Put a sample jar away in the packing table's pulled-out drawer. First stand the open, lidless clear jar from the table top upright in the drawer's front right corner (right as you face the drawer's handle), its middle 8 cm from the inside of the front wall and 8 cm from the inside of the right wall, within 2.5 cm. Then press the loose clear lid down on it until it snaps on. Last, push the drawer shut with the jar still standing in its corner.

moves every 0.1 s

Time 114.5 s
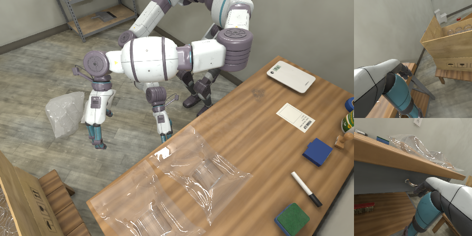C554 R497721373523594475500474403119t521486652i530630653m505631654e434673516 L435657351500600501506499600119t521514652i529370653m506370654e552597393

R497500505
R492500510
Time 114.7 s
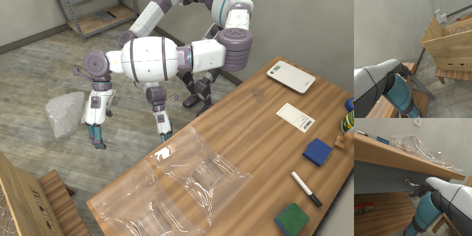C554 R496721374523594475500474403119t521486652i530630653m505630654e434673517 L435657351500600501506499600119t521514652i529370653m506370654e552597393

R484500519
R477500526
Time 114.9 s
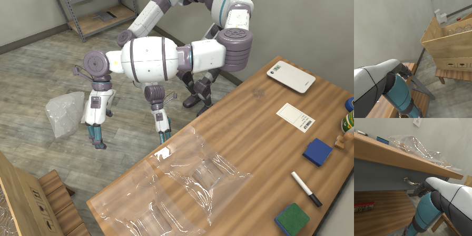C554 R493721377522594475500474403119t521486652i530630653m505630654e431673520 L435657351500600501506499600119t521514652i529370653m506370654e552597393

R474500530
R475500529
